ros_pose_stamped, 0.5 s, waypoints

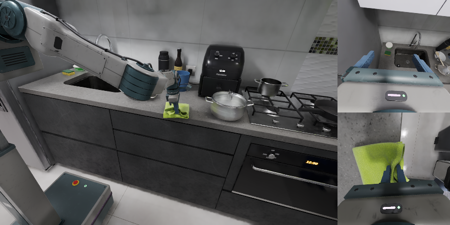R 424 -675 932, 11 -20 -97, -99 -14 -8, 16. L 426 390 1566, 82 0 -58, 0 -100 0, 110. Camera -368 -835 1411, 82 22 -52, 28 -96 3
right_pose: {position: {x: 0.4239, y: -0.6753, z: 0.9319}, orientation: {x: 0.747, y: -0.655, z: 0.107, w: 0.038}}
right_gripper: {position: 0.0158}
left_pose: {position: {x: 0.4256, y: 0.3900, z: 1.5660}, orientation: {x: -0.888, y: 0.001, z: -0.460, w: 0.002}}
left_gripper: {position: 0.1100}

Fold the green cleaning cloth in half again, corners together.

right_pose: {position: {x: 0.4239, y: -0.6759, z: 0.9345}, orientation: {x: 0.747, y: -0.655, z: 0.109, w: 0.037}}
right_gripper: {position: 0.0047}
left_pose: {position: {x: 0.4257, y: 0.3901, z: 1.5660}, orientation: {x: -0.888, y: 0.001, z: -0.460, w: 0.002}}
